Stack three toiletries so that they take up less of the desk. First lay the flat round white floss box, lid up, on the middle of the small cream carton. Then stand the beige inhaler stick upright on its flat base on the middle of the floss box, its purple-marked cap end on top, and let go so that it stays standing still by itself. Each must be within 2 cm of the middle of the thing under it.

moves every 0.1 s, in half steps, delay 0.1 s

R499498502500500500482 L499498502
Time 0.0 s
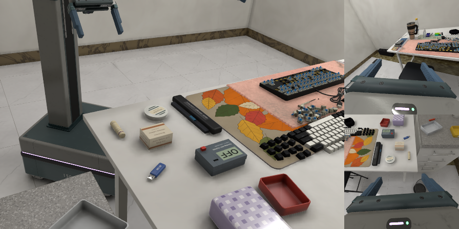C531 R457575476538573444420496441110e351519480 L594566624584529455447529420110e461567671

R512502495502500501500
R530512486504498502500
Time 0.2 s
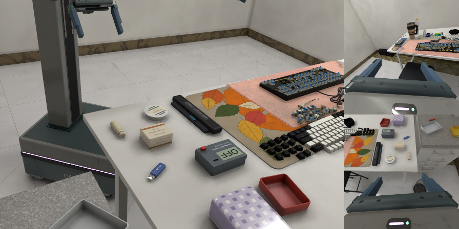C531 R457575476538573444420496441110e351519480 L594566624584529455447529420110e461567671

R550522472506498505500
R568532463512496508500
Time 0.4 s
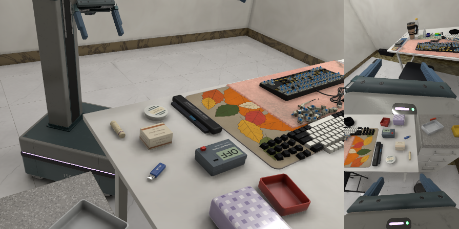C531 R460576474538574445420496440092e353521480 L594566624584529455447529420110e461567671

R582540454517496511500
R591546449521494513500
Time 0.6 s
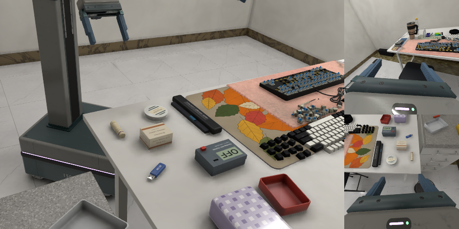C531 R465579471536577447421496439092e357525480 L594566624584529455447529420110e461567671

R594550447523494516500
R597554446525492517500
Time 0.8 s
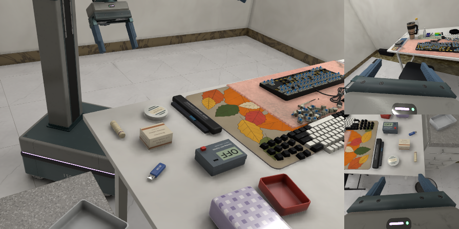C531 R473583467534581452422496438092e363530479 L594566624584529455447529420110e461567671

R593558449526492515500
R588562450524492514500
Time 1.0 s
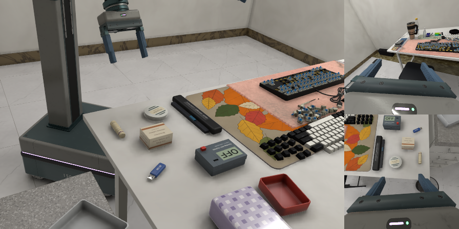C531 R480588462530586459423497436092e371536480 L594566624584529455447529420110e461567671

R576566456521494513500
R565566461517494511500
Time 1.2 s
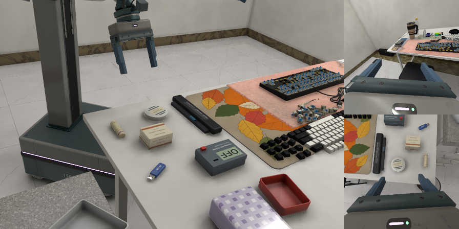C531 R488593458528590466424498435092e380541481 L594566624584529455447529420110e461567671

R549562469513496509500
R534556477511496505500
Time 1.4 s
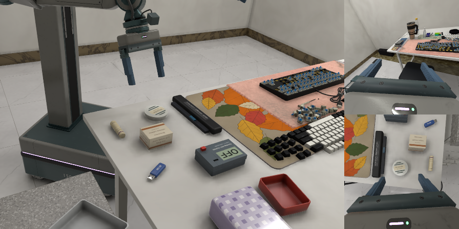C531 R493599454525592470425499433092e388546484 L594566624584529455447529420110e461567671

R519542485507498504500
R508526493
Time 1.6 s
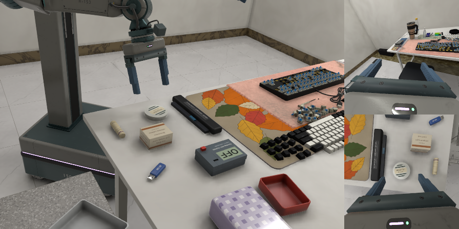C531 R496604452524593474426500433092e393548485 L594566624584529455447529420110e461567671

hold
hold
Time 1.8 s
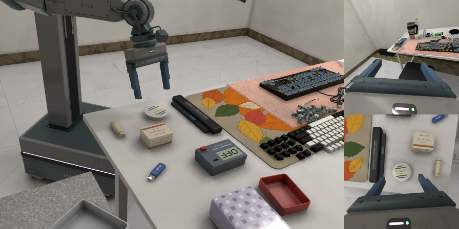C531 R496606452523594475426500432092e395549486 L594566624584529455447529420110e461567671

hold
hold
hold
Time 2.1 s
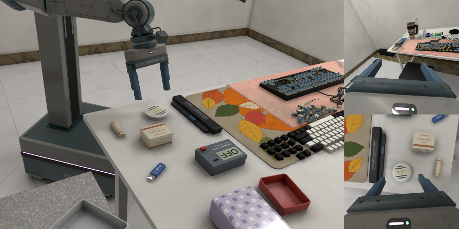C531 R496606451523594475426500432092e396550487 L594566624584529455447529420110e461567671

hold
R496494503
hold
R496494503
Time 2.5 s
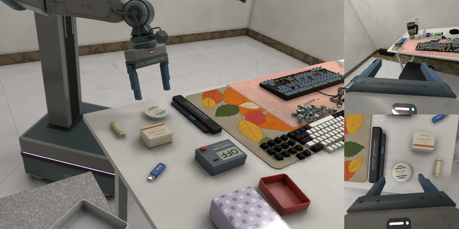C531 R496606452523594475426500432092e396550487 L594566624584529455447529420110e461567671

hold
hold
R504520497
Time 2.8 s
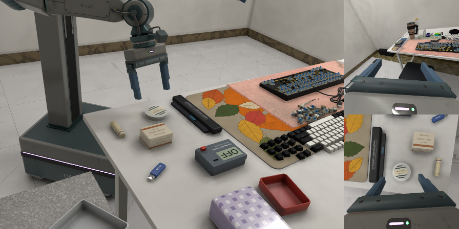C531 R496606452523594475426500432092e395549486 L594566624584529455447529420110e461567671

R509542491
R514558489
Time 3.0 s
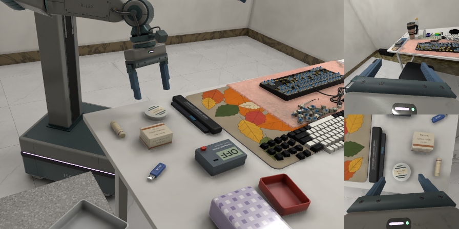C531 R496606451523594475426500432092e395550487 L594566624584529455447529420110e461567671

R515560488
R513550488
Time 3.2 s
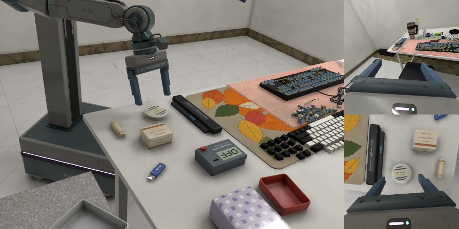C531 R497611450523594475426500432092e398551489 L594566624584529455447529420110e461567671

R509538491
R504522496
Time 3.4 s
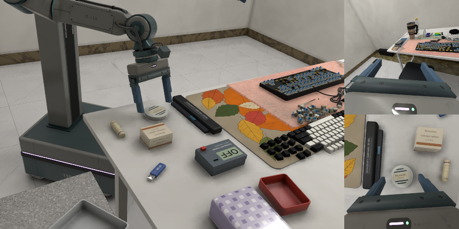C531 R499616449523594475426500432092e400553491 L594566624584529455447529420110e461567671

hold
hold
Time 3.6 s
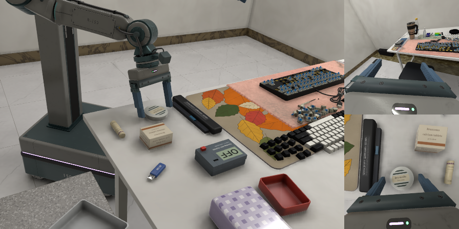C531 R499619449523594475426500432092e402554492 L594566624584529455447529420110e461567671

R499498502500500500471
hold
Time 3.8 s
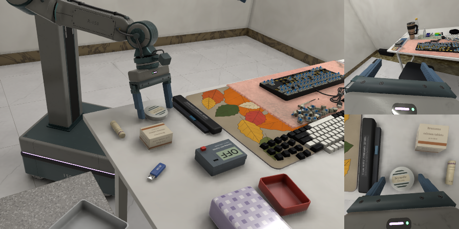C531 R499619449523594475426500432092e402554492 L594566624584529455447529420110e461567671

hold
hold
hold
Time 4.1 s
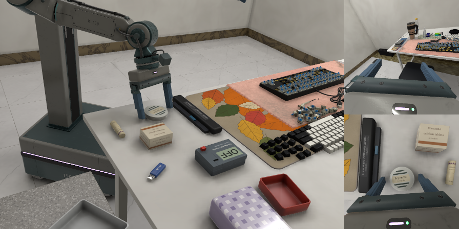C531 R499619449523594475426500432082e402554492 L594566624584529455447529420110e461567671

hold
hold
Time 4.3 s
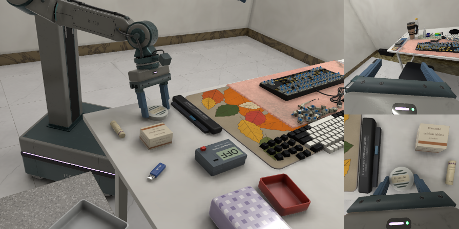C531 R499619449523594475426500432066e402554492 L594566624584529455447529420110e461567671

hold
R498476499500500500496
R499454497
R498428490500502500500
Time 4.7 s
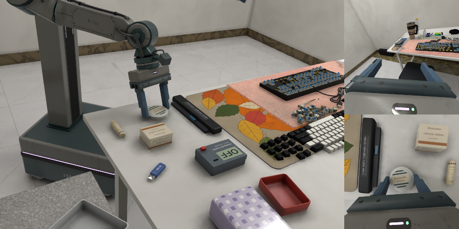C531 R499619449523594475426500432066e402554492 L594566624584529455447529420110e461567671

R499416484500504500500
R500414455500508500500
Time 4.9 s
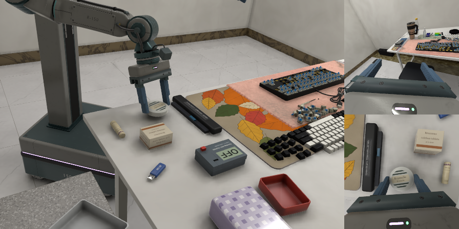C531 R499614448523594475426500433067e401552489 L594566624584529455447529420110e461567671

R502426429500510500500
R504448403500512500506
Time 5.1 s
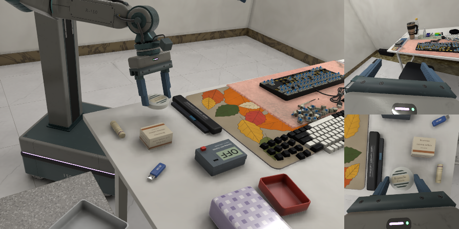C531 R499609447523594474425500433067e400549485 L594566624584529455447529420110e461567671

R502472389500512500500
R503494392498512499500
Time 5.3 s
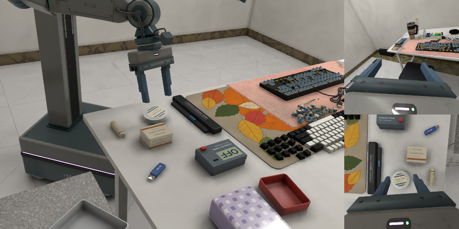C531 R500602438522594474423500436062e402546480 L594566624584529455447529420110e461567671

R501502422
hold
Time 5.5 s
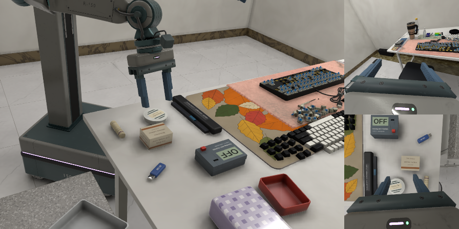C531 R500601431521594473421500438062e404543477 L594566624584529455447529420110e461567671

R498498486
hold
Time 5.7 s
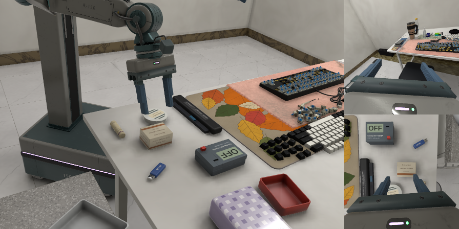C531 R500602424521594473420500440063e406542476 L594566624584529455447529420110e461567671

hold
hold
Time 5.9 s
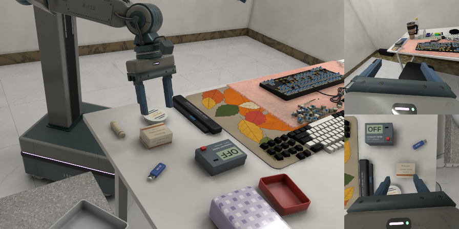C531 R500602424521594472420500440063e406542476 L594566624584529455447529420110e461567671

R495496524500498500528
R489494548500496500500
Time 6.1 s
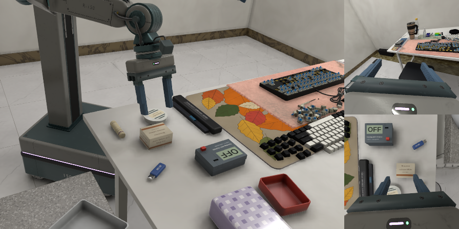C531 R500602424521594472420500440063e406542476 L594566624584529455447529420110e461567671

R480494575500492500500
R477494589500488500500
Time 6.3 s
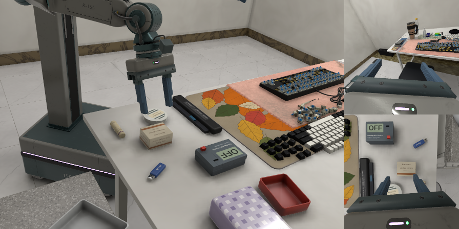C531 R500602426521594472420500440063e405542476 L594566624584529455447529420110e461567671

R475496593500488500500
R480500588500488500500
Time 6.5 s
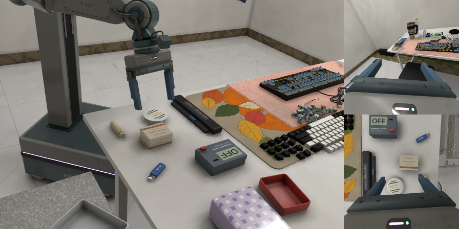C531 R498602433522594473422500438091e401543478 L594566624584529455447529420110e461567671

R485508573500490500500
R492516556
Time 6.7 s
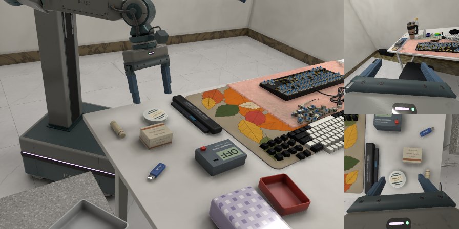C531 R496602440523594473424500435091e397544479 L594566624584529455447529420110e461567671

R494514535
R497508519502498501500
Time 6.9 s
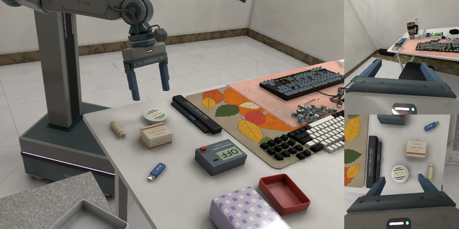C531 R496603445523594474426500433091e395546482 L594566624584529455447529420110e461567671

hold
hold
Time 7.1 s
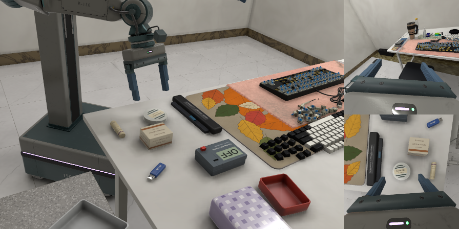C531 R495604447523594474426500433091e395547483 L594566624584529455447529420110e461567671

hold
R504516497
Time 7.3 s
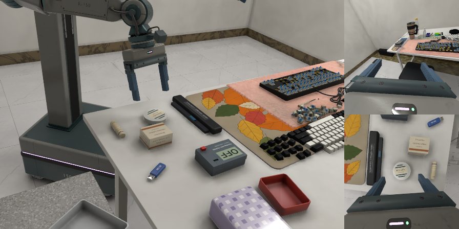C531 R495605447523594475426500432091e395547483 L594566624584529455447529420110e461567671

R508534493
R511550488
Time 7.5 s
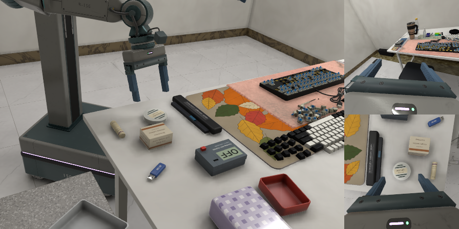C531 R496606447523594475426500432091e395547483 L594566624584529455447529420110e461567671

R513554487
R513552487498500499500
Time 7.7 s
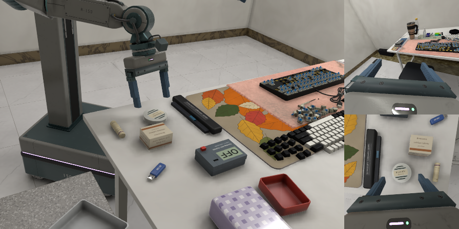C531 R497610446523594475426500432091e397549485 L594566624584529455447529420110e461567671

R510546489
R509534491
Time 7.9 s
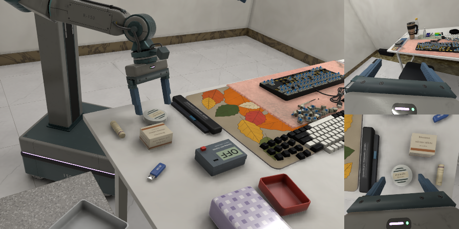C531 R498615445523594475426500432091e400551487 L594566624584529455447529420110e461567671

R505524494
R504514497
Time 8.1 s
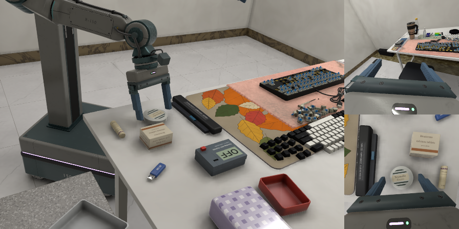C531 R499618444523594474426500432091e402552488 L594566624584529455447529420110e461567671

R500506500
hold
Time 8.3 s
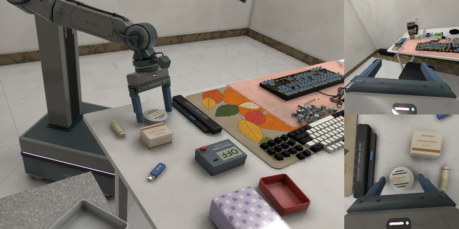C531 R499619443523594474426500432091e403552489 L594566624584529455447529420110e461567671

R499498502500500500471
hold
hold
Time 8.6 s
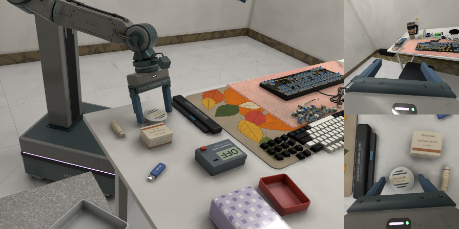C531 R499620443523594474426500432091e403552489 L594566624584529455447529420110e461567671

hold
hold
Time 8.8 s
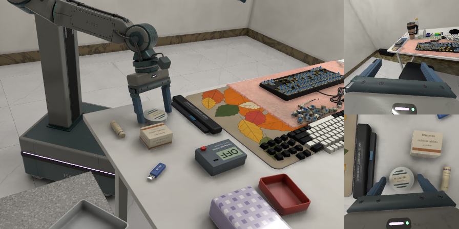C531 R499620443523594475426500432077e403552489 L594566624584529455447529420110e461567671

hold
hold
R497496501500500500495
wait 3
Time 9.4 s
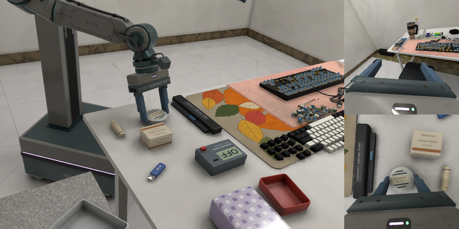C531 R499620443523594475426500432066e403552489 L594566624584529455447529420110e461567671

R500474500
R499448497
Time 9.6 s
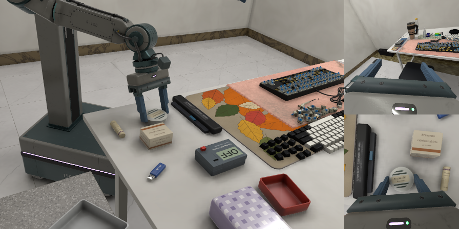C531 R499620443523594475426500432066e403552489 L594566624584529455447529420110e461567671

R499422488500504500500
R500408478500508500500
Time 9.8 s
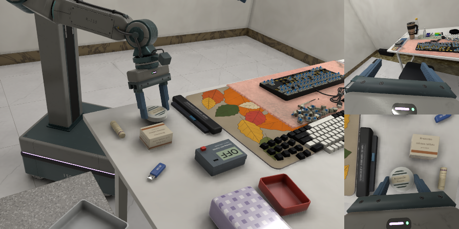C531 R499615443523594475426500432066e402551488 L594566624584529455447529420110e461567671

R501414445500510500500
R505432415500514500500
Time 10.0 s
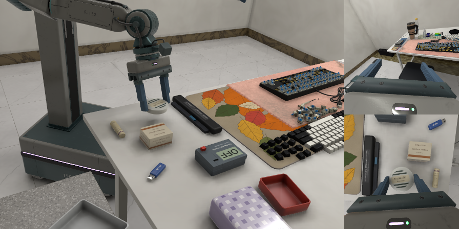C531 R499608441522594474425500434066e401549485 L594566624584529455447529420110e461567671

R507462394500514500500
R506490391500514500500
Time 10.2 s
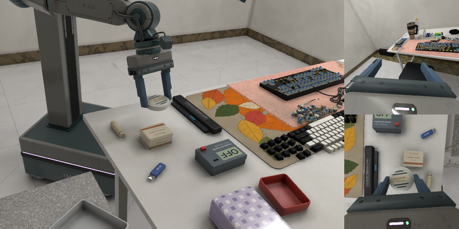C531 R499603433521594473422500437066e402545480 L594566624584529455447529420110e461567671

R504514408498510499500
R503528432498508499500
